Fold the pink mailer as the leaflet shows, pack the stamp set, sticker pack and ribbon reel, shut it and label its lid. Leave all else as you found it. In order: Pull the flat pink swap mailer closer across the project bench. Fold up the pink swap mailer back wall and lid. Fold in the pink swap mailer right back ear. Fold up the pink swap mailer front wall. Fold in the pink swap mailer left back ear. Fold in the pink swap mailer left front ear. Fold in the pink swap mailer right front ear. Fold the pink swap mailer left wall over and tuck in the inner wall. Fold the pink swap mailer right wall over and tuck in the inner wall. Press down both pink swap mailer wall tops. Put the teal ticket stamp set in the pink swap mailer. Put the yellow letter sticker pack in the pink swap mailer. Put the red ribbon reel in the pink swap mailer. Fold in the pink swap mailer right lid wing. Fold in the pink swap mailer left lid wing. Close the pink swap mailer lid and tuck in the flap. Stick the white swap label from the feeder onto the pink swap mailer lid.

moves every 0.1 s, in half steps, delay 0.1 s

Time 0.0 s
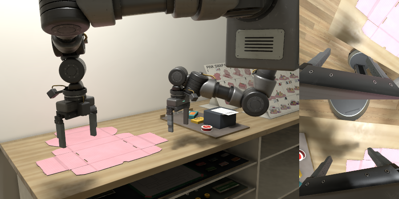C513 R529602564500600500441500419110e601572548 L446582477500600500559500581110e458488424

hold
B503500494
B512500479
R501500503 L500500504 B522499461
B527499451
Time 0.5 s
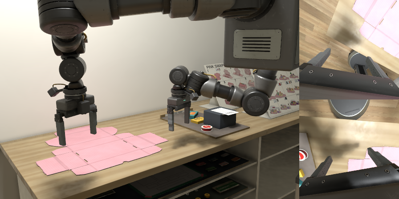C513 R531601569500600501437500422110e601572550 L443582488500600501563500578110e451488434

B525499455
B518500470
hold
R505492487 L506494482
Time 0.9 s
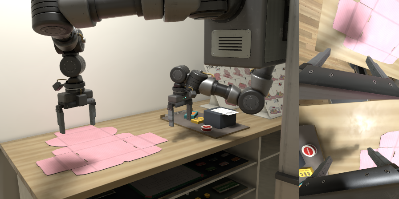C513 R533603583500600499430500429110e602572555 L438583511500600499570500571110e442488455

hold
hold
L498502508
hold
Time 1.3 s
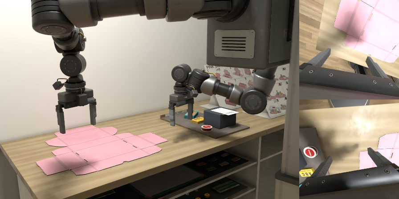C513 R533602581500600500430500428110e602572555 L439582507500600500570500572110e442488453

R499502502
hold
hold
hold
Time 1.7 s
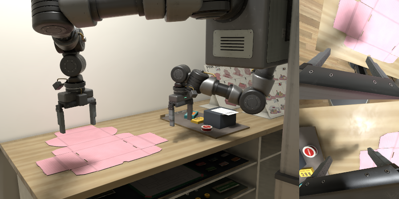C513 R533602581500600500430500428110e602572555 L438582508500600500570500572110e442488453

hold
R495500504502498501500
R481490508507490504500
R459478515514476511500
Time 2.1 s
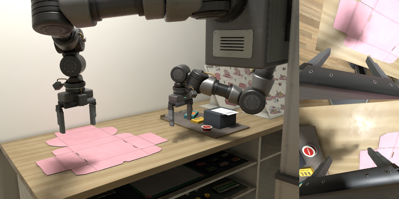C513 R531602582499600502432501427110e601571556 L438582508500600500570500572110e442488453

R433464523523460516500
R407450526533444519500
R384434526543424521500
R363420519552402522500
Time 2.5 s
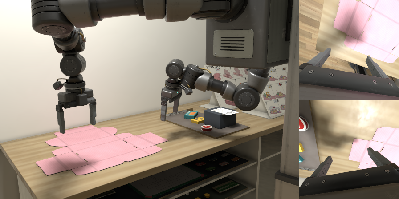C513 R514592587483596520463512408110e595568564 L438582508500600500570500572110e442488453

R348408505565384520500
R344398484575372515500
R354398464585366509500e445436584
R363404444594356502500
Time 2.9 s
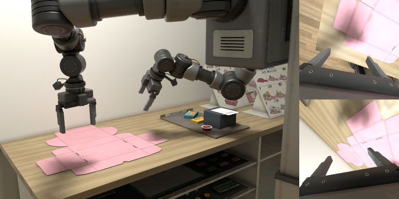C513 R484573585448578535538557427110e583557579 L438582508500600500570500572110e442488453

R385424431603354496500
R414450425605356488500e449406581
R446478435607362480500e456402574
R474504450607366473500
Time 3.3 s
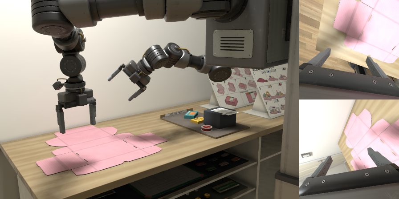C513 R465562571424562520565567537110e572539595 L438582508500600500570500572110e442488453

R503526479602372465500
R529542510594384460500e474392559
R547546542586394458500e482390554
R561542569575406456500e487394546
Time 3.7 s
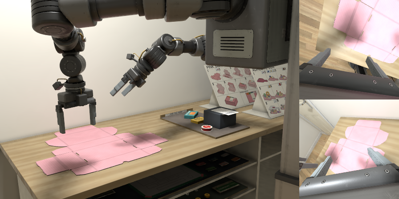C513 R468569572433574505512504599110e567517607 L438582508500600500570500572110e442488453

R569530583563420454500e490402536
R571520591552434456500e494412529
R565510586540448461500e497424521
R559502577531460467500
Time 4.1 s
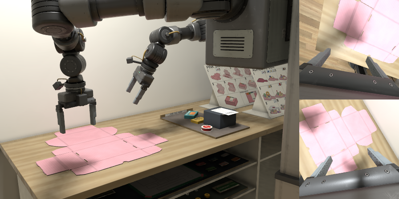C513 R482574589454589508460472587110e566499614 L438582508500600500570500572110e442488453

R546496560523472474500
R530496539513484482500
R515498518506492490500
R506500506
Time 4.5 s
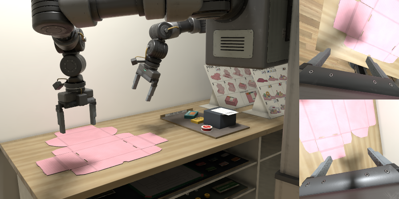C513 R489573598465593512444469577110e566493615 L438582508500600500570500572110e442488453

hold
hold
hold
R500504500 L500502500
R500514500e498510499 L500514500e500514500
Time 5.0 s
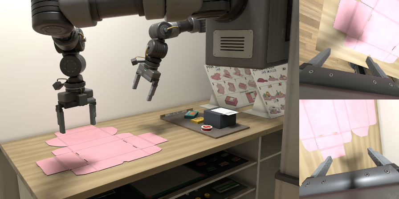C513 R489573598466593512444469577110e566493615 L438582508500600500570500572110e442488453

R501530498e498526499 L500530500e500530500
R501546498e500542500 L500546500e500544500
R498556499e500552500 L500556500e501552503
R499554502e500552500 L502556501e502552501
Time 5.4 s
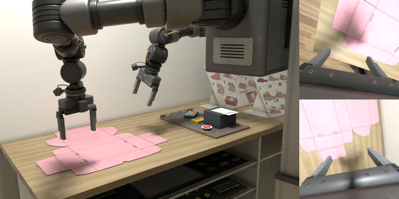C513 R489582598466593512444469577110e566501615 L438591508500600500570500572110e442496453

R500546500e500546500 L502546501e500546500
R500542500e500544500 L500542500e500544500
R501544498e500546500 L501544498e500546500
R500544500e500544500 L500544500e500546500
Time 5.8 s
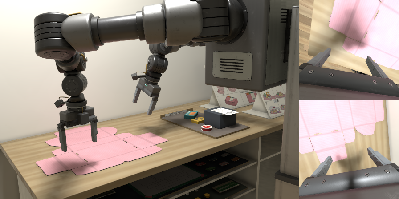C513 R489590598466593512444469577110e566508615 L438600508500600500570500572110e442503453

R500544500e500544500 L500544500e500544500
R500538500e500540500 L500538500e500540500
R502526501e501532503 L500526500e499532497
R502510501
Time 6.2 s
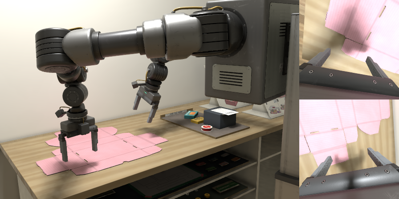C513 R489599598466593512444469577110e566518615 L438608508500600500570500572110e442514453

hold
hold
R501502498
hold
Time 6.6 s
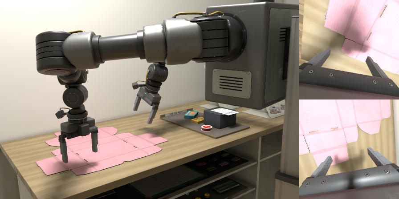C513 R489599598466593512444469577110e566519615 L438608508500600500570500572110e442514453

R500502500500500500460 L500502500500500500460
R500500504501500498460 L492498505502526501460
R499498513500502496460 L478490513504566505460
R497498517501502494500 L467486520506596506460
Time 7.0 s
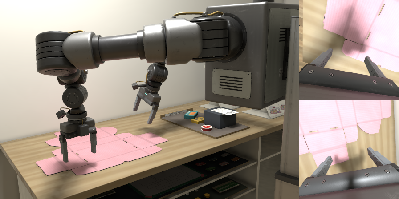C513 R489599599467594512444470577096e565518615 L436608509499600501583500556085e442513453

R498502520502502492460 L463486522505606508460
R498504520502502492460 L462488521504608509460e499472513
R498506520501502491460 L460486520503606511460
R498508515501502491460 L458486519502606513460
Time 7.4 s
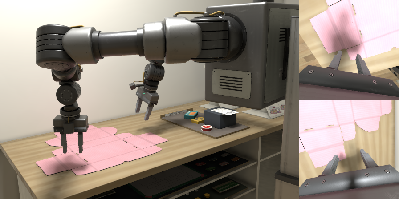C513 R488600603472595514443472578052e563517612 L429605513496600506599505485029e442509456

R499510513502502492460 L458488519501606514471
R500512512502502492462 L457490521501606514500
R500514512502502492500 L454490522500608516500e502478520
R500514512500502493500 L454490522497606517500e501476522
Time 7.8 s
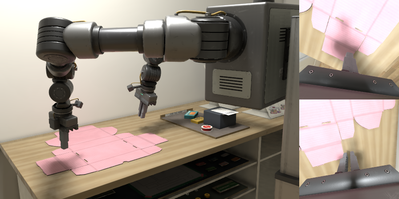C513 R488602605478596515443475578000e559518609 L420603518493599511561513422000e442505459

R499514509500502493500 L456490523496606519500e503480523
R499512509502502492500 L456492527497606521500e503494523
R500512507502502492500 L456494527497604521500e502500520
R498508503502502492500 L456492527494606522500e501502522
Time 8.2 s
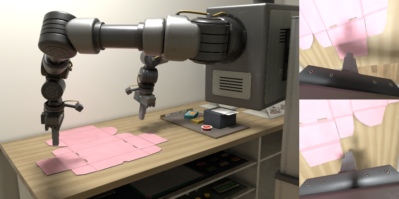C513 R488605607484597516443477579000e556518605 L410601523489598515491515401000e443503464

R501512503502502492500 L456496527493606524500e501508522
R501508503501502494500 L458496531493606524500e502506527
L461498530492604525500e503512525
L462496533491604527500e503518525
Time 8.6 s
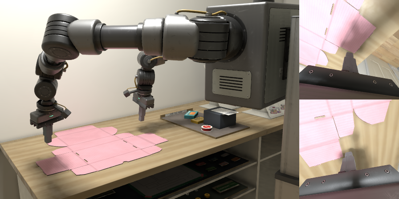C513 R488606608488598517443479579000e553519601 L402600529486597520426503433000e444504469

L465504531490604529500e503524525
L468506530490604529500e506516529
L472508528489602531500e508514526
L478514524488602532500e504522521
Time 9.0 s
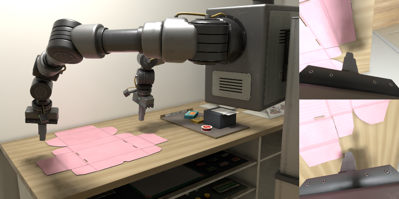C513 R488606608488598517443479579000e553519602 L395601535483595524402482499000e445508475

L484518523487602534500e504528512
L490520517487600534500
L495520513486600536500
L499514506488576528500
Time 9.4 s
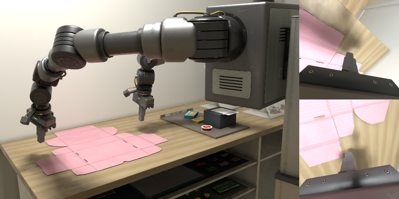C513 R488607608488598517443479579000e553519601 L392605539479593529432465564000e446512477

L502506504495538513500
hold
L500500500500500500500
hold
R500510500 L501512498
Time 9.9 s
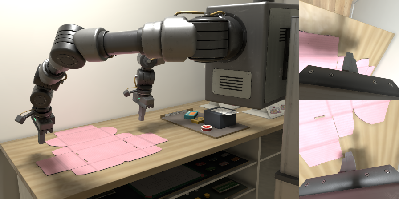C513 R488606608488598517443479579000e553519601 L393606539478593530446463575000e446511477

R500552500 L503552499
R502590497 L504588498
R503586495 L503584495
R504552493 L502552492
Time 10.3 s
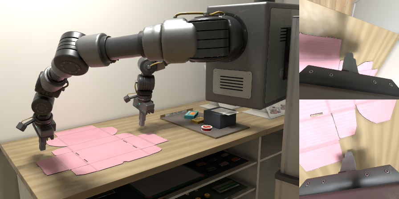C513 R488618607488598517443479580000e552528597 L393618539479593530446463575000e448522481

R509522489 L507520488
R518504478 L518506478
R535504453 L536506452
R550504432 L552506429
